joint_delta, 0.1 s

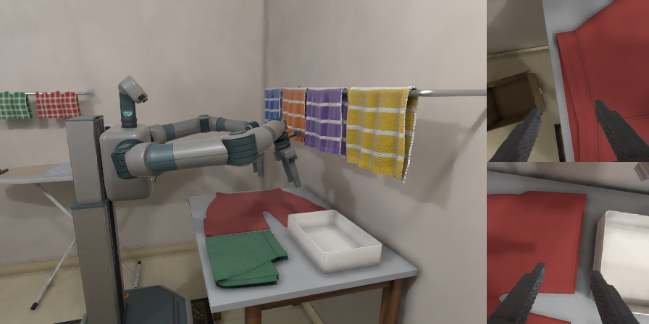R joints 102 36 -93 92 83 -83 56, 735 -204 996, 34 0 -94, 0 -100 0, 65. L joints 98 38 -97 90 90 -83 52, 701 235 920, 14 0 -99, 0 -100 0, 77. Torso joints 617. Base. Camera 222 -1350 1392, 23 94 -24, 97 -24 0

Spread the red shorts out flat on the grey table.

R464469480434433578477497 L477470498444471534479495 B500500500
